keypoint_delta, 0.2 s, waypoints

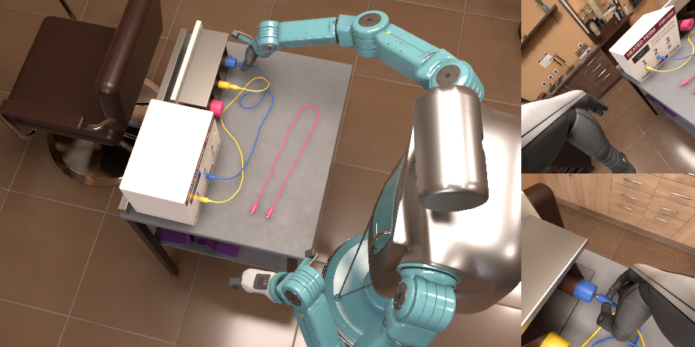R -114 1604 980, -49 80 -35, 22 50 84, 1, tips 17 35 106, 18 57 108, 6 45 62. L -56 1426 276, 2 100 -1, 97 -2 -24, 96, tips 15 12 123, 21 -106 124, 4 -106 125. Base. Camera 1655, -4 93 37, 100 4 0

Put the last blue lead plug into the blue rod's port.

R493499501502502504500498496t503515492i504485491m500500501 L500500500 B500500500
